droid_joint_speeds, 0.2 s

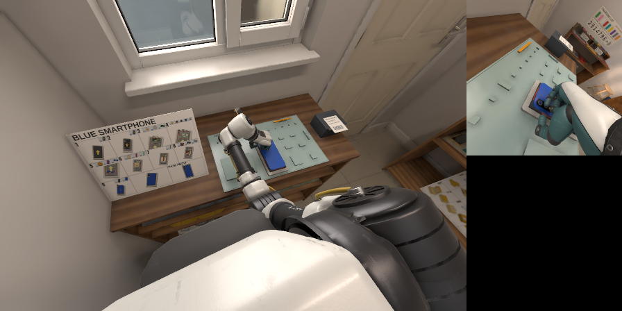R joints 18 -1 79 -38 -99 93, 443 -331 44, 0 0 -100, -13 -99 0, 10, tips 18 29 107, 18 65 108, 6 43 74, -10 41 65, -21 40 59. Torso joints 380. Base. Camera 65 -30 708, 49 -21 -85, -39 -92 1

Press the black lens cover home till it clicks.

[0.00, -0.01, 0.00, -0.01, -0.01, 0.00, 0.90, 0.000, 0.000, 0.000, 0.000, 0.000, 0.000, 0.000, 0.000, 0.000, 0.000, 0.000, 0.000, 0.000, 0.000, 0.000, 0.000, 0.000, 0.000, 0.00]
